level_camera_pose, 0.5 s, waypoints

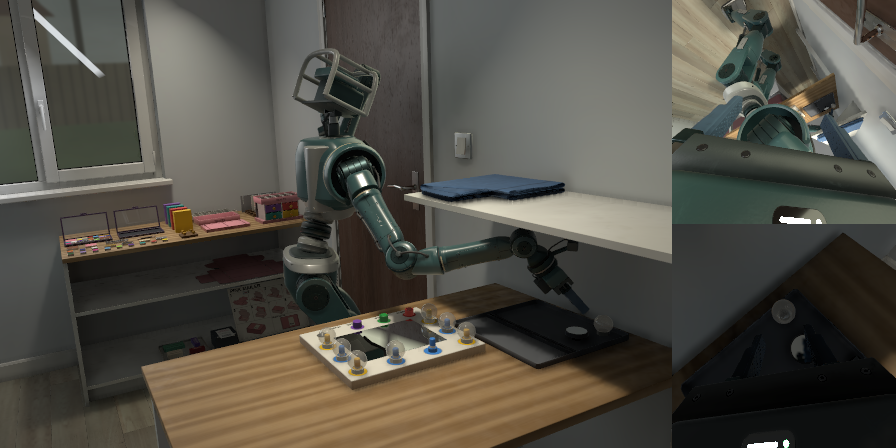R 567 533 1384, 64 77 -5, -6 -1 -100, 54. L 2 200 2284, 22 81 -54, 89 -40 -23, 110. Base. Camera 618, -1 21 98, 100 6 0
R642633596564577495494499400054 L501550821522581446589460477110 B500500500

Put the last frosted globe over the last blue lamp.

R657647594563577494493498400054 L500550821
